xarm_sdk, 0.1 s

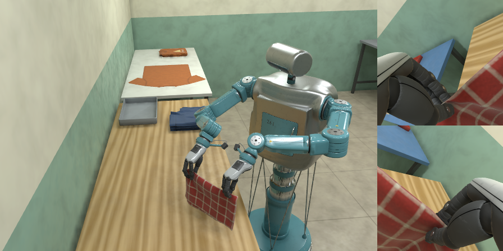R 659 -96 214, 21 1 -98, 98 0 21, 0, tips 15 37 126, 21 52 126, 4 52 126. L 654 100 230, 21 1 -98, -98 0 -21, 0, tips 16 -38 123, 20 -54 125, 4 -53 124. Base. Camera 1413 667 1018, -62 -63 -46, -71 71 -2
right.set_servo_cartesian([658.8, -95.7, 214.0, 167.7, -0.4, 90.1])
right.set_gripper_position(0)
right.move_thumb(15.0, 37.3, 125.7)
right.move_index(21.4, 51.6, 126.0)
right.move_middle(3.5, 51.8, 126.4)
left.set_servo_cartesian([653.5, 100.1, 230.1, -167.7, 0.3, -90.0])
left.set_gripper_position(2)
left.move_thumb(16.2, -38.4, 123.0)
left.move_index(20.4, -53.9, 124.7)
left.move_middle(3.7, -53.5, 124.5)
base.move(0.0, 0.0, 0.0)

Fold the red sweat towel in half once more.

right.set_servo_cartesian([658.8, -95.9, 214.1, 167.7, -0.4, 90.1])
right.move_thumb(16.8, 57.6, 118.7)
right.move_index(20.4, 38.6, 121.6)
right.move_middle(4.4, 44.1, 122.5)
left.set_servo_cartesian([653.5, 100.3, 230.3, -167.9, 0.1, -90.0])
left.set_gripper_position(0)
left.move_thumb(16.5, -48.6, 119.5)
left.move_index(20.0, -45.6, 121.4)
left.move_middle(4.0, -50.7, 123.2)
base.move(-3.8, 1.1, -0.8)
